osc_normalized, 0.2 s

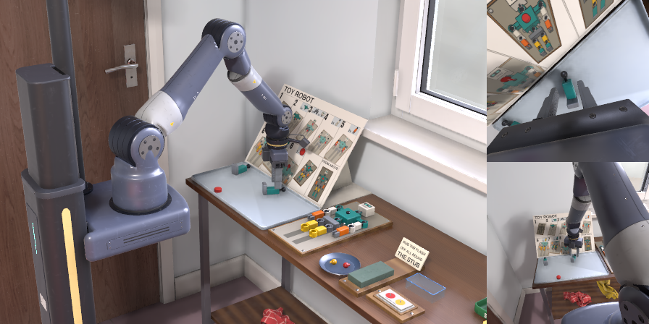R 555 83 44, 0 0 -100, -41 -91 0, 39. Base. Camera -629 -1614 1032, 48 77 -41, 85 -53 0

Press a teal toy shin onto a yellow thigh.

[-0.001, 0.003, -0.082, 0.000, 0.000, 0.000, 0.29, 0.000, 0.000, 0.000]
